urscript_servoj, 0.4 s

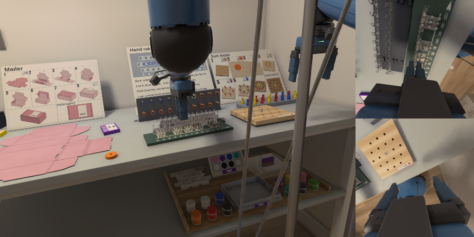R joints -5 -2 119 -1 -109 5, 435 -187 163, 14 0 -99, 0 -100 0, 94. L joints 2 -1 100 0 -98 -74, 429 230 63, 0 0 -100, -95 -32 0, 8. Torso joints 755. Base. Camera -231 215 250, 96 5 -28, 3 -100 -8
servoj([-0.0906, -0.0361, 2.0714, -0.0157, -1.8946, 0.0810]) # right
rq_move(0) # right
servoj([0.0434, -0.0210, 1.7399, 0.0027, -1.7172, -1.2889]) # left
rq_move(234) # left
set_torso([0.755])
set_base([0.000, 0.000, 0.0000])

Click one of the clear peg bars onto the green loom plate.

servoj([0.0438, -0.0202, 1.7351, 0.0028, -1.7134, -1.2893]) # left
rq_move(242) # left
set_base([0.000, 0.000, -0.0001])
